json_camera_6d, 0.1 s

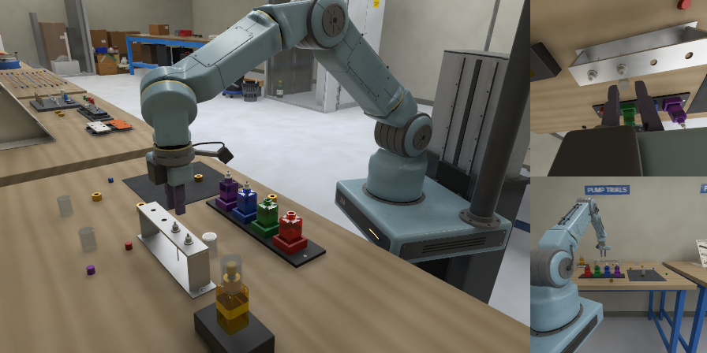R -155 54 668, -1 92 40, -63 -32 71, 21. Base. Camera 448, 2 -92 -40
{"arm": {"position": [-0.155, 0.054, 0.668], "rotation": [-0.774, 0.246, -0.583, -0.633, -0.317, 0.706], "gripper": 0.021}, "base": [0.000, 0.000, 0.000]}

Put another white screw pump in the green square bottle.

{"arm": {"position": [-0.160, 0.065, 0.667], "rotation": [-0.774, 0.242, -0.585, -0.632, -0.317, 0.707], "gripper": 0.021}, "base": [0.000, 0.000, 0.000]}
